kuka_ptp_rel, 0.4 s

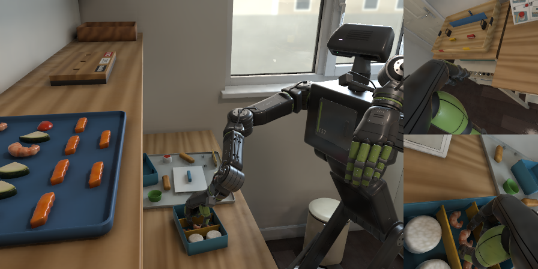R joints 80 0 -99 57 52 -91 113, 601 -41 29, 0 0 -100, 61 -79 1, 14, tips 15 27 124, 15 68 126, 6 43 70, -10 40 62, -22 40 56. L joints 111 69 -63 122 83 -116 68, 376 335 375, -1 1 -100, -90 -43 0, 96, tips 15 12 123, 21 -106 124, 4 -106 125, -13 -107 122, -28 -104 102. Torso joints 450. Base. Camera 976 778 740, -40 -83 -40, -90 43 0

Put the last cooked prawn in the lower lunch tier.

R: PTP_REL {A1 -0.77, A2 -0.43, A3 -0.17, A4 -1.16, A5 -0.47, A6 0.79, A7 -0.15}
R: GRIP(0.0)
